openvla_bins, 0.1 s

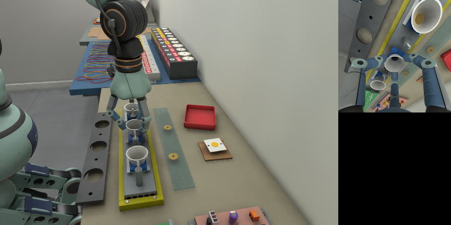R -90 29 586, 0 85 52, 98 -9 16, 42, tips 0 -28 146, 25 15 146, -27 16 147. Base. Camera 414, 1 -85 -52

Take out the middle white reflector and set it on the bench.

128 119 122 128 128 128 50 128 128 128 128 128 128 128 128 128 128 128 128
